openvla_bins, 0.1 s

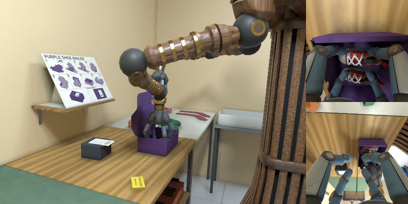R 18 -33 1495, -16 97 -20, 44 -11 -89, 46, tips 0 -33 179, 33 0 179, 0 32 179, -32 0 179. L 29 221 1287, -3 99 16, -93 3 -37, 86, tips 0 52 179, 53 0 178, 0 -53 179, -52 0 179. Base. Camera 471, 3 -99 -16

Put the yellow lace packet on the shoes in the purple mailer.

128 128 128 128 128 128 59 128 128 128 128 128 128 128 128 128 128 128 128 129 112 123 128 126 128 130 128 130 128 130 128 128 128 127 128 126 128 128 128 128 128
